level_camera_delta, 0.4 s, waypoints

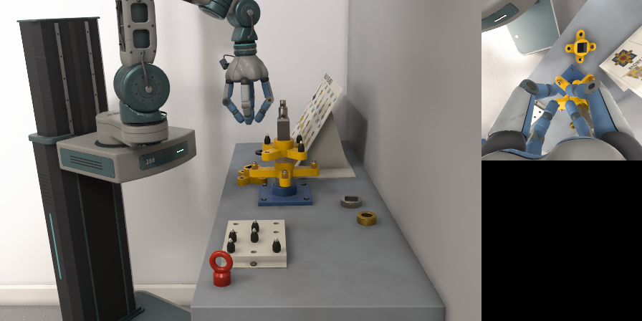R 12 264 1276, 2 100 -2, 99 -3 -12, 26, tips 0 -22 157, 22 0 158, 0 22 158, -22 0 158. Base. Camera 482, -1 29 96, 100 4 0

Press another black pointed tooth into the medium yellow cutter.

R469534418501510502499t500500500i500500500m500500500r500500500 B500500500
